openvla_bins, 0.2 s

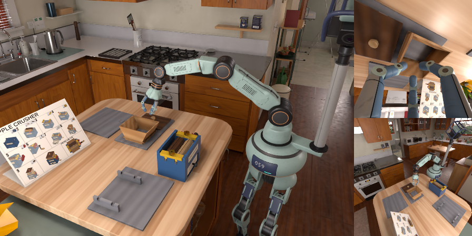R -163 -43 1608, -31 86 42, -49 23 -84, 30, tips 0 -23 147, 20 11 146, -20 12 146. Base. Camera 1845, -1 -87 -50

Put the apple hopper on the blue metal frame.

113 131 149 128 110 127 54 128 128 128 128 128 128 128 128 128 128 128 128
